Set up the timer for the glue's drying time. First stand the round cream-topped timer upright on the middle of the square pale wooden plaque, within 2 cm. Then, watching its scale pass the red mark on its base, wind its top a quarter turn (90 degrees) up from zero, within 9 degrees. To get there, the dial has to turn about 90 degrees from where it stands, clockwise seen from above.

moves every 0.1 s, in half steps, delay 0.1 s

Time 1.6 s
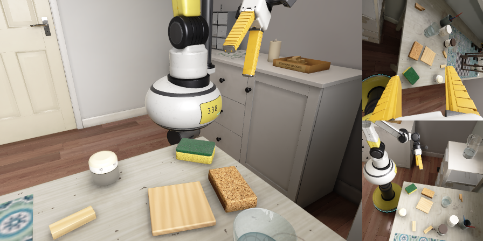C525 R528533397466581453445442440111e495427501

R387512485496534480500
R389514485496534480500
R393516486496534480500
R391518486494534481500
R388522487494534481500
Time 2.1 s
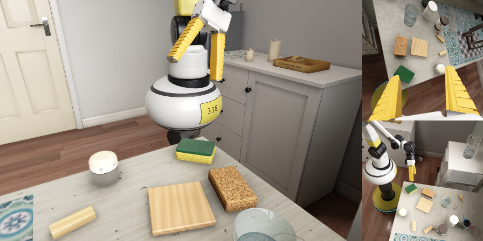C525 R500536393470587461419455462111e497428509

R389526487496534480500
R393530486496534480500
R395536483496534480500
R397542483496534480500
R405550482496534480500
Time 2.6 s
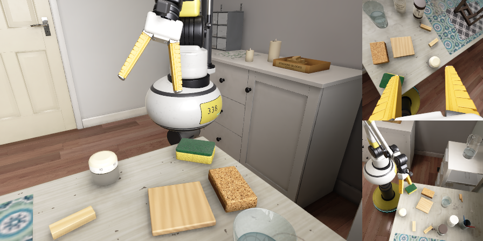C525 R473544389477591465405472490111e503426500

R410560479498534480500
R418572475498534480500
R427582471498534480500
R446582474496532480500
R463576475499530482500
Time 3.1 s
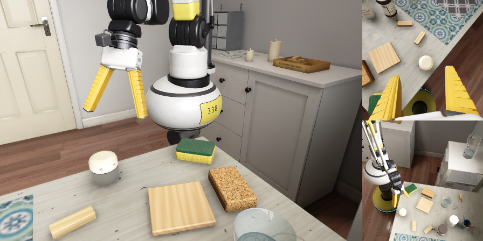C525 R452562383485594468402490520111e493428473

R478564480499524486500
R489548484500516490500
R497526493499508496500
hold
hold
